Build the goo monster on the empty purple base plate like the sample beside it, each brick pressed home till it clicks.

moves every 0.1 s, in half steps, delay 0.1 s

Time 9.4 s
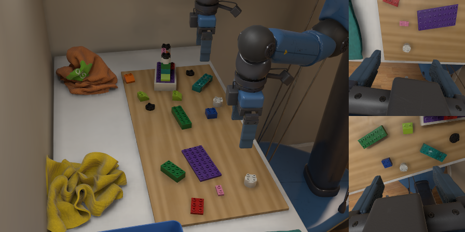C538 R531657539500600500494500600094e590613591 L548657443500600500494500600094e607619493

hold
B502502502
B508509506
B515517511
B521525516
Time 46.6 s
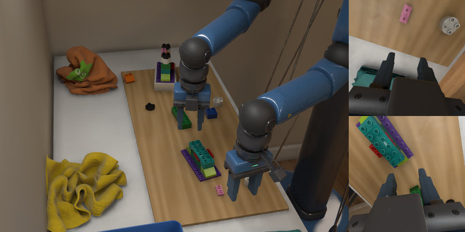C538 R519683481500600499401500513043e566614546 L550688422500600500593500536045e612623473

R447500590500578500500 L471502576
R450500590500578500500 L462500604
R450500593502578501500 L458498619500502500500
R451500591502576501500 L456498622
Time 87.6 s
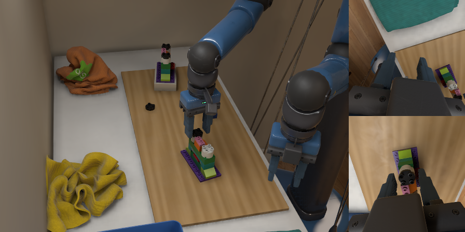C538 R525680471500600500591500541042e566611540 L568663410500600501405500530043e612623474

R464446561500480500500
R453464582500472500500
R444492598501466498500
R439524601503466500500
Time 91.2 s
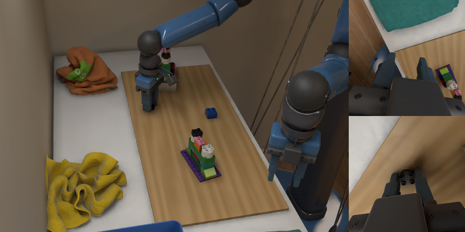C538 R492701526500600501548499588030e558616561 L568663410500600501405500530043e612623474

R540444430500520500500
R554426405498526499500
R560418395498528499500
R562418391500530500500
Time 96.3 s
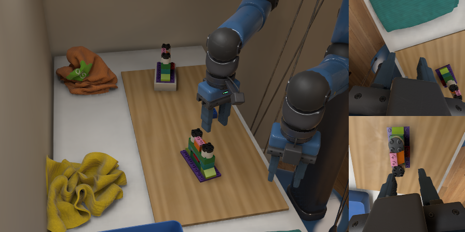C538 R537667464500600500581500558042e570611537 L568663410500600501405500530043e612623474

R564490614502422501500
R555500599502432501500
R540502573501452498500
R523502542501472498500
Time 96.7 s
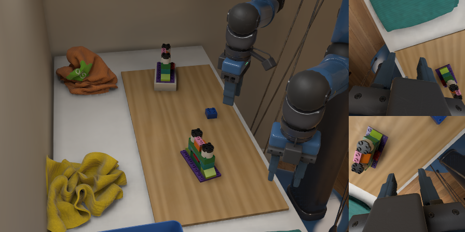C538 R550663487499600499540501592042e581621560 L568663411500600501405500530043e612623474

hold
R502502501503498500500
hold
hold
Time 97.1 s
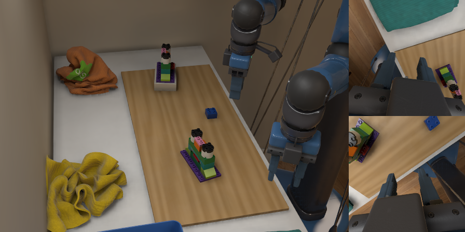C538 R553663493500600500528500596042e583622565 L568663410500600501405500530043e612623474

hold
hold
hold
hold
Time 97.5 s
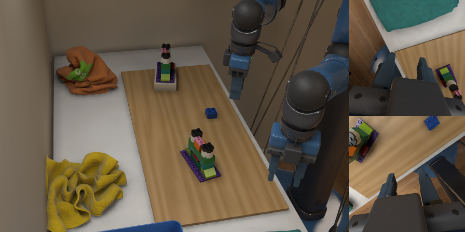C538 R553663493500600500528500596042e583622564 L568663410500600501405500530043e612623474

hold
hold
hold
hold
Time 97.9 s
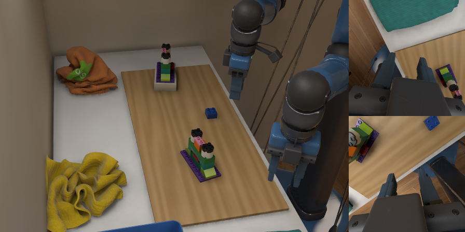C538 R553663493500600500528500596042e583622564 L568663410500600501405500530043e612623474

hold
hold
hold
hold
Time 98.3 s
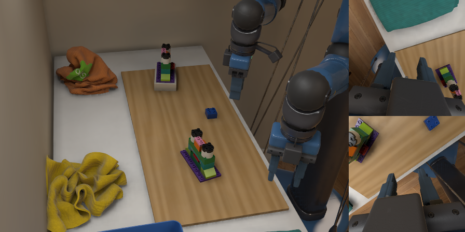C538 R553663493500600500528500596042e583622564 L568663410500600501405500530043e612623474

done
